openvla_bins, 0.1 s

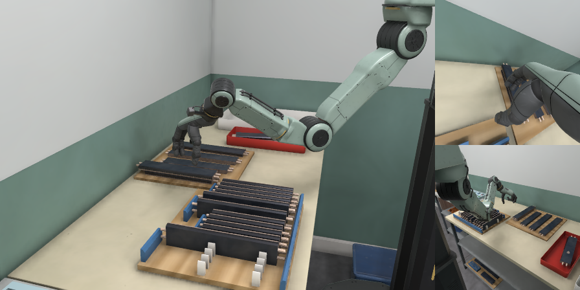R -100 34 1343, -12 96 26, -58 -29 77, 75, tips 19 9 149, 31 103 150, 8 103 150, -13 48 79. Base. Camera 1443, 2 -94 -33

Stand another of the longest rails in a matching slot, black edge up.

123 120 145 126 157 139 167 128 128 128 128 128 128 128 128 128 128 128 128 128 128 128
